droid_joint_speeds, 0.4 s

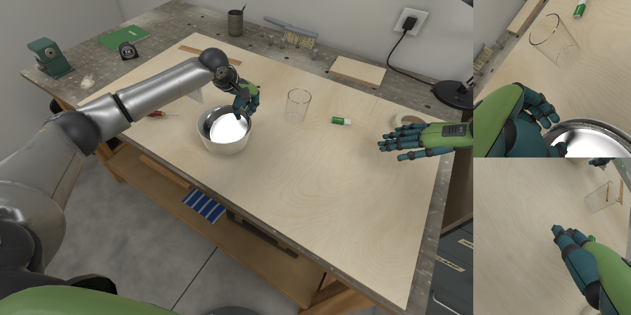R joints 66 36 -59 60 90 -75 -74, 664 -252 933, 15 -13 -98, 7 99 -12, 28, tips 55 104 74, 27 143 97, 5 151 105, -17 145 98, -40 122 85. L joints 55 43 -55 83 60 -62 3, 648 246 924, -2 7 -100, -88 47 5, 26, tips 15 -26 124, 21 -67 125, 4 -67 125, -13 -68 122, -28 -70 109. Camera 118 31 1444, 55 25 -79, 41 -91 0

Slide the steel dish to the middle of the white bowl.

[0.00, -0.01, 0.00, -0.02, 0.00, 0.00, -0.01, 0.71, 0.000, 0.000, 0.000, 0.000, 0.000, 0.000, 0.000, 0.000, 0.000, 0.000, 0.000, 0.000, 0.000, 0.000, 0.000, -0.06, -0.01, -0.01, -0.04, -0.02, 0.07, -0.02, 0.73, 0.000, 0.000, 0.000, 0.000, 0.000, 0.000, 0.000, 0.000, 0.000, 0.000, 0.000, 0.000, 0.000, 0.000, 0.000]
